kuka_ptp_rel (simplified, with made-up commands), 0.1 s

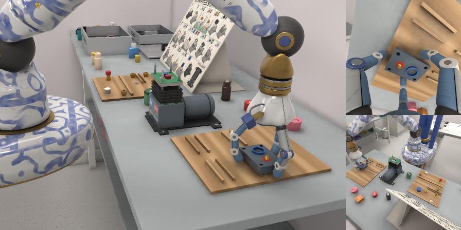R joints 30 46 4 79 -3 56 -119, 549 -262 28, 0 0 -100, -5 100 0, 82, tips 0 -49 146, 42 24 146, -43 24 147. Torso joints 541. Base. Camera 167 -825 406, 28 87 -40, 96 -29 3

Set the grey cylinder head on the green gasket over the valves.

GRIP(80.8)
SET_thumb({thumb_x 0.0, thumb_y 3.3, thumb_z 0.1})
SET_index({index_x -1.9, index_y -1.1, index_z -0.1})
SET_middle({middle_x 2.2, middle_y -1.6, middle_z 0.2})
